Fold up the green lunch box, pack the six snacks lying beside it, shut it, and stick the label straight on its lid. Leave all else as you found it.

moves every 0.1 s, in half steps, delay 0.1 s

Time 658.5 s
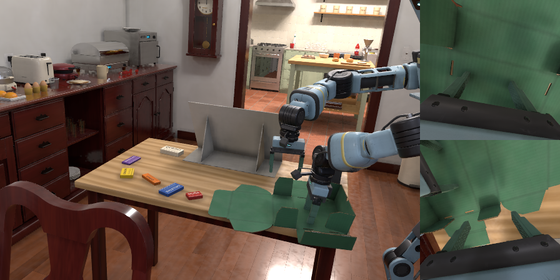C519 R577634558500600500402500519090e632558608 L592656522486599502514500599085e629564460

hold
hold
hold
hold
R500500500
R500498500
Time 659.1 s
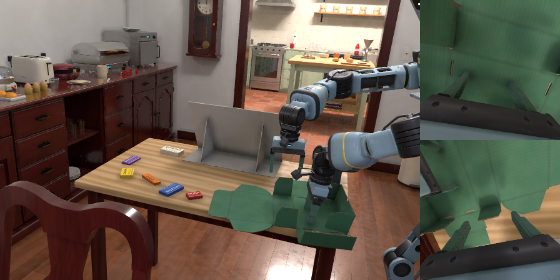C519 R577634558500600500402500519090e632558608 L592656522486599502514500599085e629564460

hold
hold
hold
R501536498e501514490 L502520501
R502568494500502500500e504532478 L502526501
R505568495e505536481
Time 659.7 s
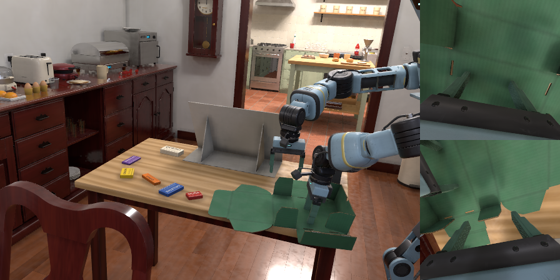C519 R577637558500600500402500519090e632559607 L592656522486599502514500599085e629564460

R505542497 L502528499
R513508497
R523482498
R523472498
R526474495
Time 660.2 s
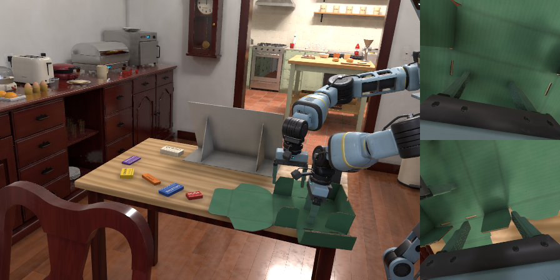C519 R581644557500600500402500520091e633562608 L592656522486599502514500599085e629564460

R531476494
R535480493
R538484492499500496500
R540488492497500489500
R540492492496500484500e501492511
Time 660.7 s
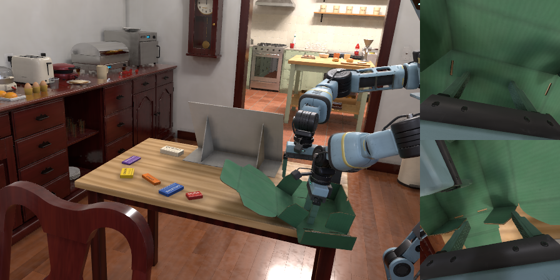C519 R590638556499600500402499520091e633558615 L592656522486599502514500599085e629564460

R539496494497500482500
R540498492497500482500
R539502494497500481500
R537508496
R530516496
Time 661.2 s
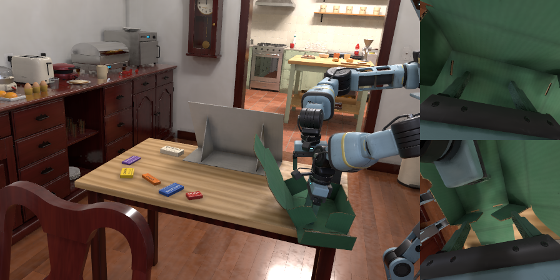C519 R600635554512599498403512520091e633557618 L592656522486599502514500599085e629564460

R521528498502500509500
R513536499505500520500
R506532500503500511500
R501524502500500500500
hold
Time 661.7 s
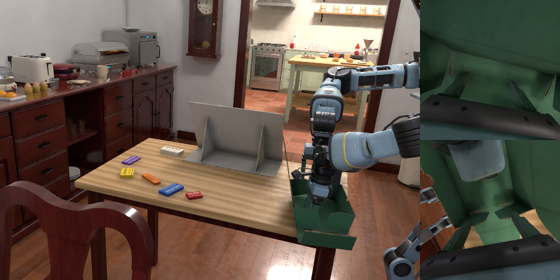C519 R605638553501600500402501521090e634557620 L592656522486599502514500599085e629565460

R497520503
R495520503500500494460
R490524506501498496460
R488528507500498500460
R492528506498500499460
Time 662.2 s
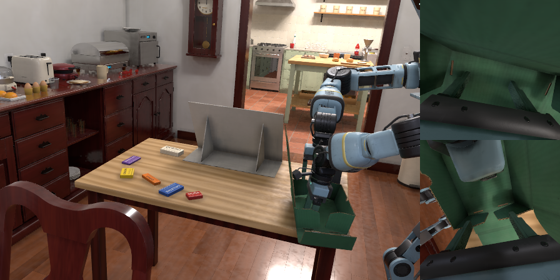C519 R605639553500600500402500520073e634557620 L592656522486599502514500599085e629564460

R497526503499500498472
R499520502
R501520502501500496500
hold
hold
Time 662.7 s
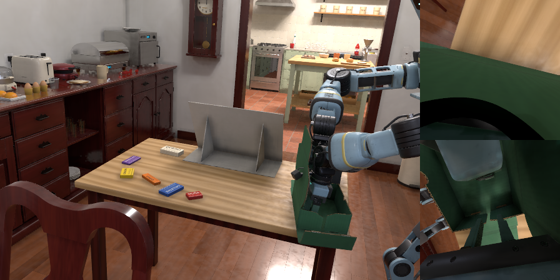C519 R604641554498600500402498520031e634558620 L592656522486599502514500599085e629564460

R503498503499500496540e498492501
R503476503499500496540
R500456500501500498540
R496442499501500498537
R494434500499500496500
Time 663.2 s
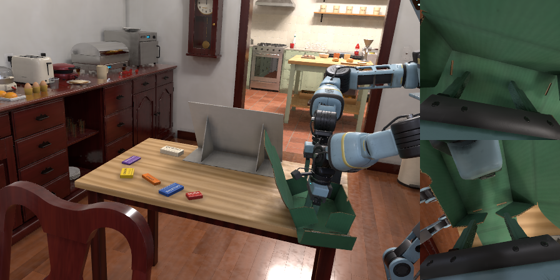C519 R605635554499600500402499520067e634554621 L592656522486599502514500599085e629565460

R487432503498500491500
R459444505499500489500e496472491
R431466508497500489500e493486473
R440510506497500489500
R468550503498500491500
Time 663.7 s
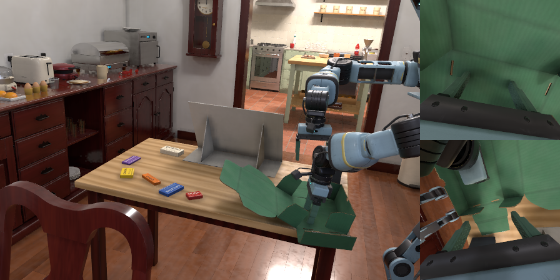C519 R596619555506600499402506520090e633547620 L592656522486599502514500599085e629564460

R487544501
hold
R498504501
hold
hold
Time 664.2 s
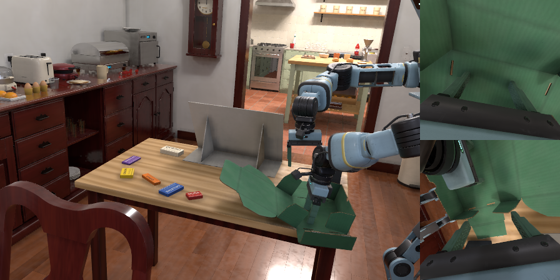C519 R593625555510599498403510520090e632552616 L592656522486599502514500599085e629564460

hold
R496506499
R494506498
hold
hold
hold
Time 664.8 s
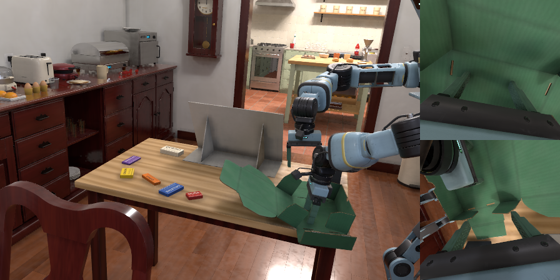C519 R592626555510600498403510520090e632552616 L592656522486599502514500599085e629564460

R500536500
R504564501
R517556499
R528528496499500502500e501504511
R539520494500498494500
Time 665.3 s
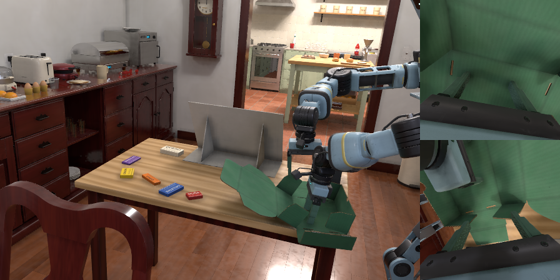C519 R594634555508600498402508520090e633557616 L592656522486599502514500599085e629564460

R541520495497498482500
R538524496497500482500
R534532499498500491500
R523544500503500505500
R512550501504500516500
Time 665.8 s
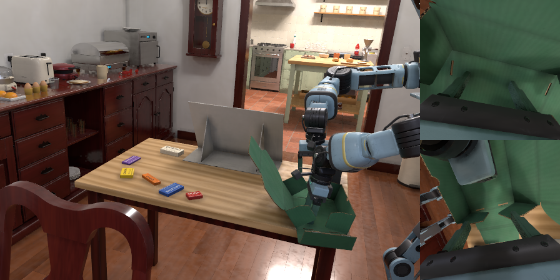C519 R604635553510600498403510520088e633556619 L592656522485599502514500599085e629564460

R505546504502498509500
hold
hold
hold
R489540509498500493460
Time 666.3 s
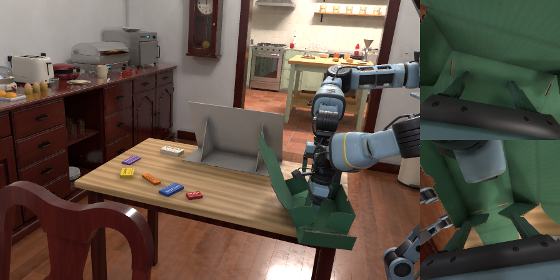C519 R605637553499600501402499520088e634555620 L592656522485599502514500599085e629565460

R485544510499500498460
R489542509499498496460
R494536507498498493481
R494532507498500493500
R495528505
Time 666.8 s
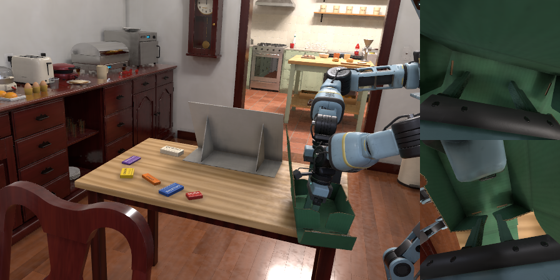C519 R604640553498600501402498519029e634557619 L592656522485599502514500599085e629565460

hold
hold
R495506505499500498540
R495484505499500498540e498484506
R493460504499500498540
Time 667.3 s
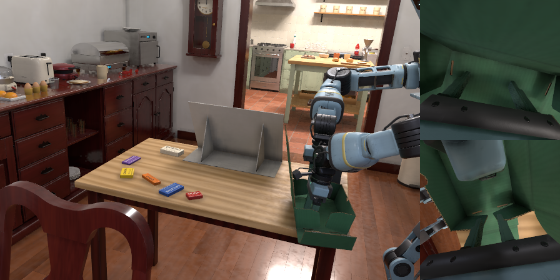C519 R605639554499600500402499519039e634557620 L592656522486599502514500599085e629565460

R497446503499500498540
R496434501499500496529
R489432501500500494500
R457444505498500491500
R431466510497500487500e493488473
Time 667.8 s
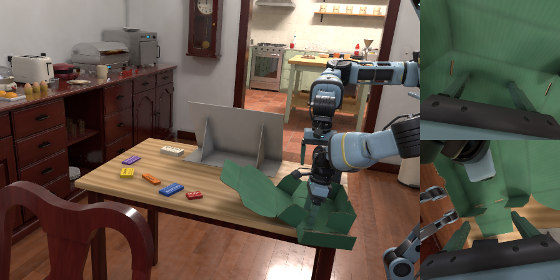C519 R602622554503600500402503520090e634549622 L592656522486599502514500599085e629564460

R442512507497500489500
R468548503498500491500
R487544501
R494518500
hold
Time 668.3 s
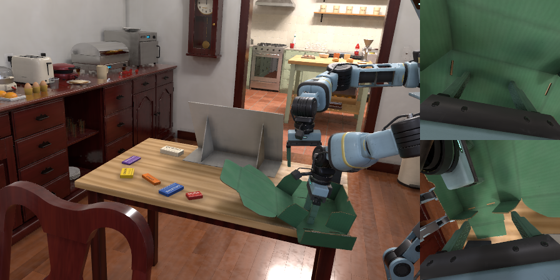C519 R592626555510599498402511519090e632552616 L592656522486599502514500599085e629564460

hold
R500536500
R504564501500498500500
R517556499
R528528496499498502500
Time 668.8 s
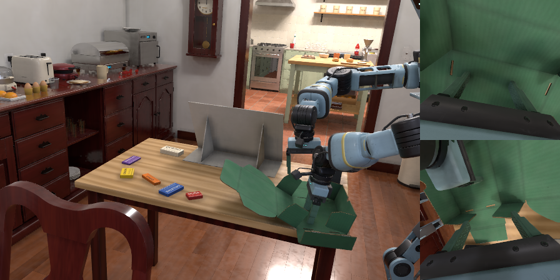C519 R593634556510600498402510519090e633556615 L592656522486599502514500599085e629564460

R539520494500498494500e502504509
R539520494497500482500e499508502
R537524496
R534532497498500491500
R523542500503500505500
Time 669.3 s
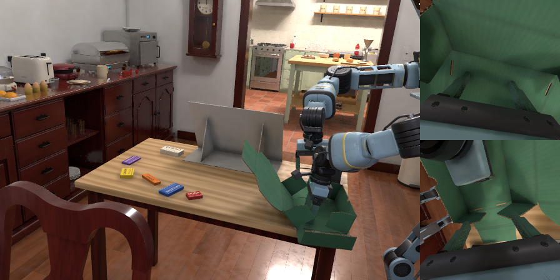C519 R602634554512599498402512518089e633555618 L592656522486599502514500599085e629564460

R514550502504498516500
R505546504502498509500
hold
hold
R490540507498500493460
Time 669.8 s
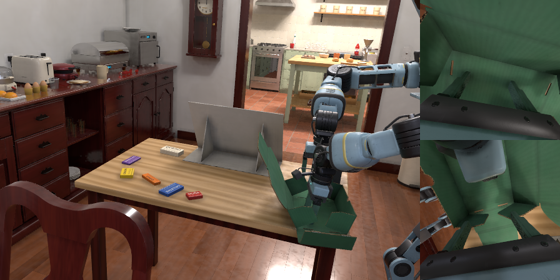C519 R605637553499600501402499519088e633555619 L592656522485599502514500599085e629565460

R485544510499500498460
R489544509499498496460
R494538507498498493478
R494534507498500493500
R493526504
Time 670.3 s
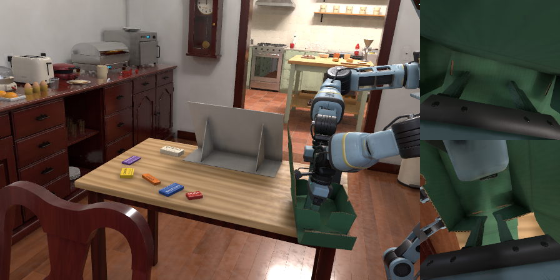C519 R605641553499600500402499518028e634557619 L592656522485599502514500599085e629565460

R490524506
hold
hold
R490510506501500498540 L502508499499502498460
R490494506500500500540 L504486499499502498460
R490472506500500500540 L513450497499500498460e495462482
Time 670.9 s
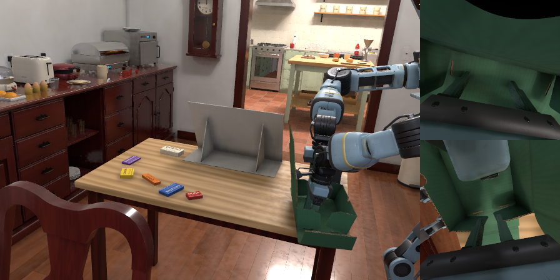C519 R605641553500600501402500518029e634557619 L592656522486599502514500599083e629564460

R498452499498504499540 L522418496500500500460e496442472
R498448491499520502540 L520418489500500500460e499446466
R493458481501538502540 L505430474500500500461e504456464
R488476470501560502540 L493452436e513464439
R482486462498580506532e491492464 L489468399503500497500e530474409
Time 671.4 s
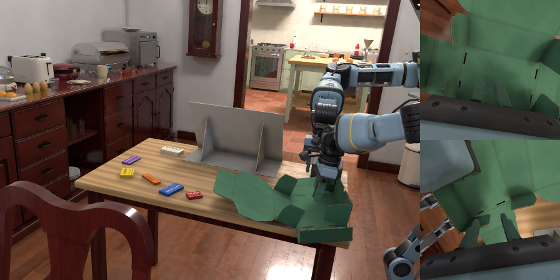C519 R603630552498600501406498533053e633551620 L596637519486599502514500599011e629552452

R483506458498586508500e491504458 L490490381520500495500e554496376
R481518457497586510500e494514455 L489496378540500497500e579508358
R486536463496578507500e497528458 L493508386552498494500
R485538467496568507500e498528462 L491504398558498493500e596542394
R486548469494564507500e501534461 L490508397555498495500e591556420
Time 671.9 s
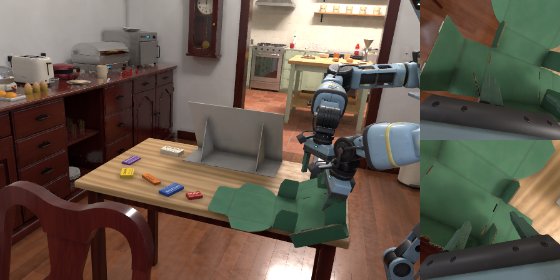C519 R598631541492600502456495590085e631553609 L593632489489595528514474596000e646551420

R488560470494564507500 L488514387551500496500
R487564471494558507500 L489524399538500496500
R491566479495544505500 L494548432519500497500
R495560488496526505500 L499548468
R499554496497512503500 L499528489
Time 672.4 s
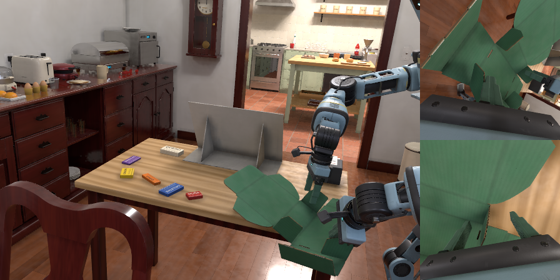C519 R595646533487599502510499600085e633564598 L590638463492578562511438578000e662564407

R500548500
R500540500e506518485
R502528499 L502504501
R502516499
hold
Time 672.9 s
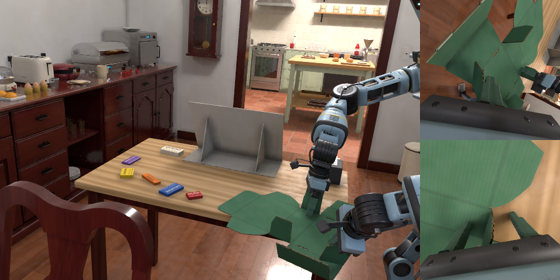C519 R594657533486599501515501599085e635570594 L590641461492578562511438578000e662565408

hold
R506512500503510497500 L498490499
R511512499505522497500 L498478499
R516510496504532499500 L498464499
R518510495504538499500 L498454499
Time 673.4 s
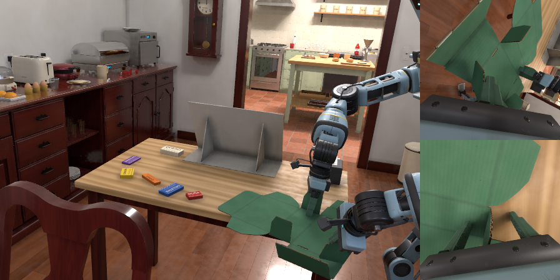C519 R595657533486599502523501597084e635571594 L590639461492578562511439578000e662564408

R519510493502540499500 L498448499e506470487
R517510490502538499500 L498446499
R515510490503534497500 L498448499
R513510489503528497500e504504478 L498456499
L498476499
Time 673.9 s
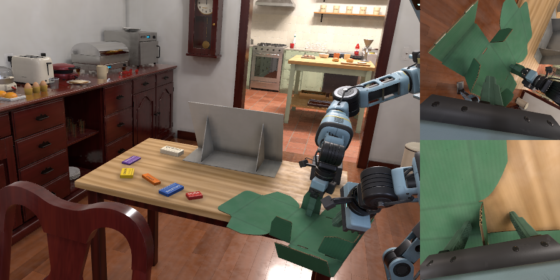C519 R599657531487599507556501583084e636572592 L590625461492578562511439578000e665557404

R504510495501504496500
hold
hold
R502510499502498499500
hold
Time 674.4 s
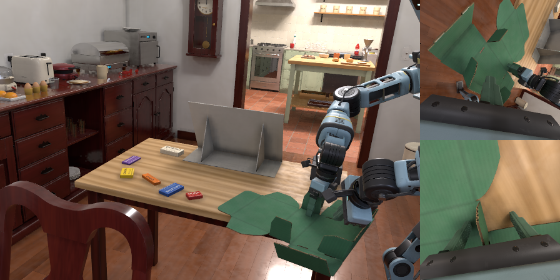C519 R600657531488599508562501578084e636572591 L590621461492578562511439578000e665556404

hold
L501500498
hold
hold
hold
R500508494501498496460
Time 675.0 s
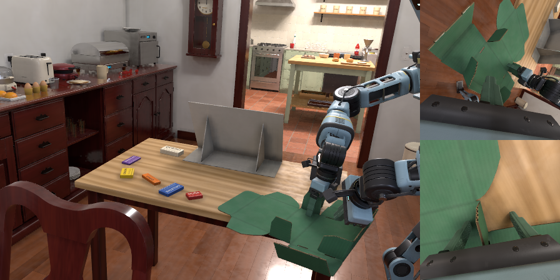C519 R600657531488599508562502579084e636572591 L590621461492578562511439578000e665556404

R495506488501498496460
R495506488503500497460
R499506496505500497460
R500508500502498499460
R499508502502498499462
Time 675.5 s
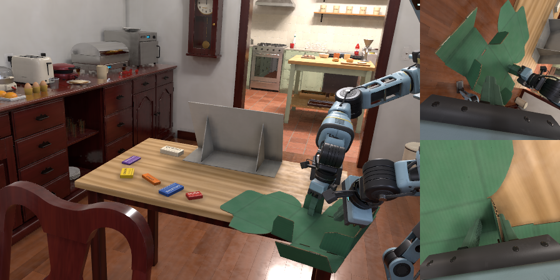C519 R598656528488599508562501579032e636572588 L590621461492578562511439578000e665556404

hold
hold
hold
R491508510500496500500
R483508522500490500500
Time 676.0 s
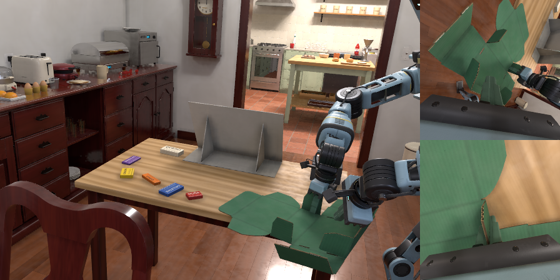C519 R598656528489599509561500579002e636572587 L590621461492578562511439578000e665556404

R475508539500484500500
R472508548500482500500
R471508550500482500500
R472508548501484498500
R472508546502482499500
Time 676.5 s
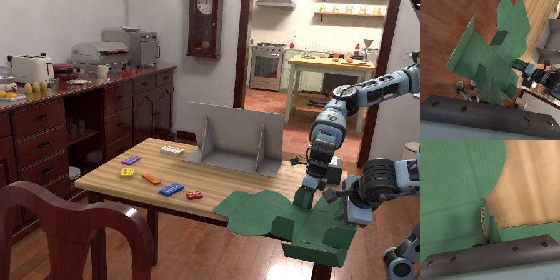C519 R592656537487599506548501588002e635572594 L590621461492578562511439578000e665556404

R473508544502482499500
R470508546500482500500e500494523
R471508544500482500500e498494520
R472508546501482498500
R473508542502482499500
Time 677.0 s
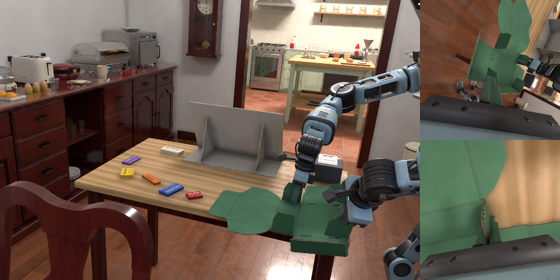C519 R585656547487599503531501595002e635570601 L590621461492578562511439578000e665556404

R473508542502484501500
R476508541500484500500
R477508537500486500500
R481508532502488501500
R490508520
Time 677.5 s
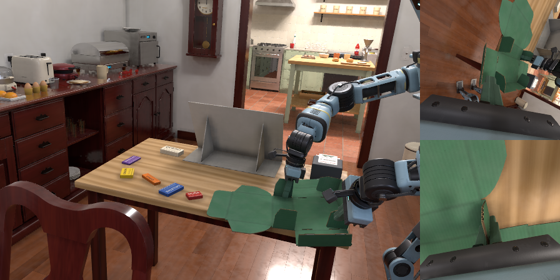C519 R579656556486599501516501599002e635570606 L590621461492578562511439578000e665556404

hold
R498508508
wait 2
R501508513
R503508518
R502504515
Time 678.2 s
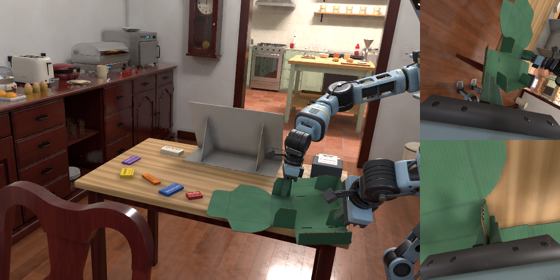C519 R578656558486599501515501599002e635570607 L590621461492578562511439578000e665556404

R501502511
R500500506
hold
hold
hold
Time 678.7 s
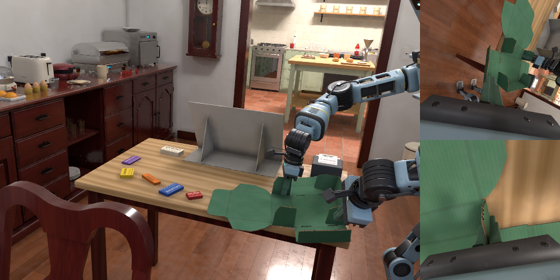C519 R578656559486599502515500599002e635570609 L590621461492578562511439578000e665556404

hold
hold
R502498501
hold
R502498501
hold
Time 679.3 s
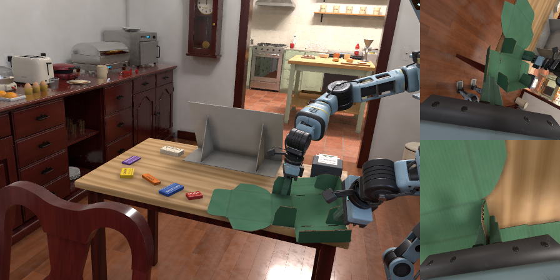C519 R578656560486599502515500599002e635569609 L590621461492578562511439578000e665556404

R500500500
R500500500500498500540 L501502502499502502500
R500498500500500500540 L507508510492516514500
R500494500500500500540 L515516521484532529500
R500482500500500500540 L522524531476548539500
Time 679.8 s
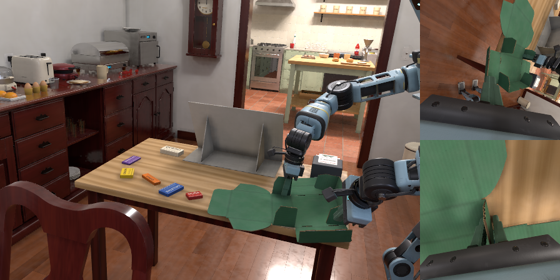C519 R578656560486599502514500599022e635569610 L591622462491579561518441579000e665556404

R500466500500500500540 L525528538470560546500
R500442500500500500540e491460516 L526528541466566547500
R500422500501500498535e490448520 L528528541465566544500
R500416500e493450523 L528528541466568540500e480496513
R502422499500498500500e496458520 L528530541463570535500
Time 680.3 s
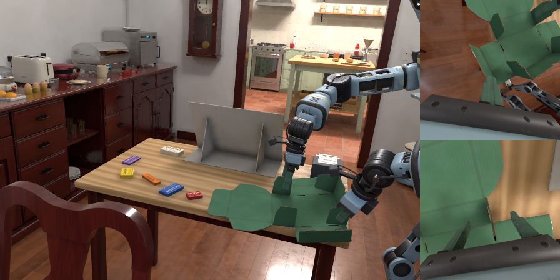C519 R578643560486599502514500599094e633561614 L597629472485589543576483563000e665556404

R501432496500480500500e498462516 L526528541462572531500
R500446492499460496500e499470510 L526528539463570529500
R507462469499442496500e496484493 L524528534467562522500
R508468444499428498500e494490476 L517518528471550515500
R511494432497424497500e494504463 L510512515483530510500
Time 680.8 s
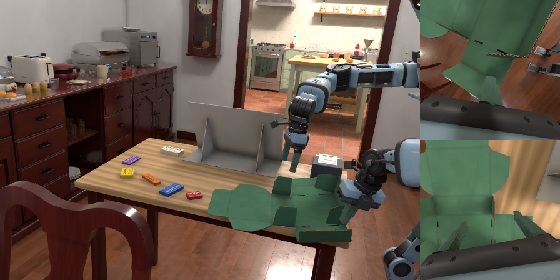C519 R579626556488599498487500599100e632552617 L605637483479595522598521501000e656557411

R511518432496424499500e495518459
R509544446496424501500e500534465 L502500501
R506564464495424503500e504544472
R504574480494422507500e507548481
R502576492492424508500e510550488
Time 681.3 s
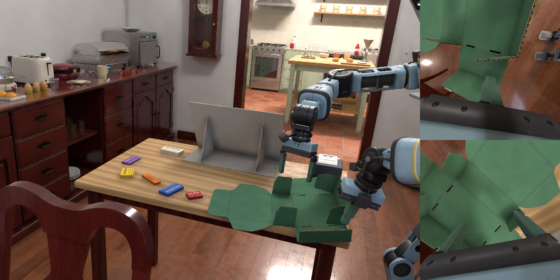C519 R582633541494599488424503564100e632558607 L606639485478596517596525486000e654557413

R501568498492434508500
R500556500494448507500
R500550500499468504500
R500548500499490502500
R501542498
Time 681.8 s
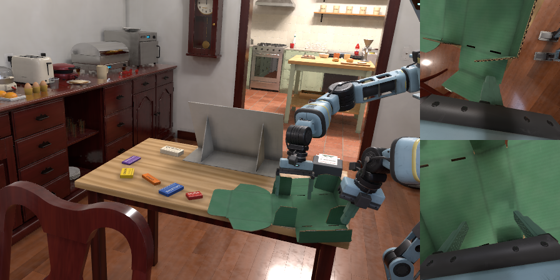C519 R582650540498598480401501515100e635570603 L606638485478596517596525486000e654557413

R498532499
R500518500
hold
R502510501 L498502499
hold
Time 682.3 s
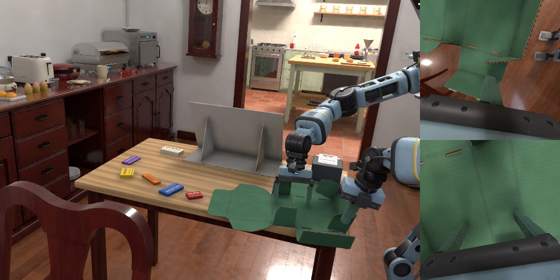C519 R582656540496598479401500515100e636574600 L606638485478596517596525486000e654557413

L498504499
R502516501 L501534504
R502520501 L504570507
R502522501 L500576508
L491556510499500498500
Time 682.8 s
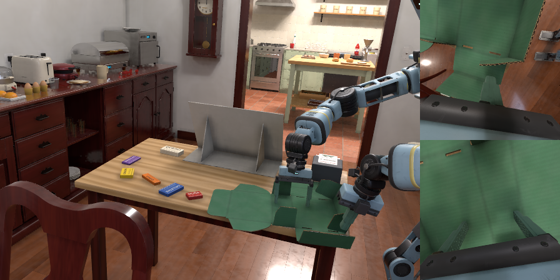C519 R582656540496598479401500515100e636574600 L607646486478596517596525486000e653561415

L486520527497500482500
L486486542495500467500
L488478534497500474500
L494490513499500489500
hold
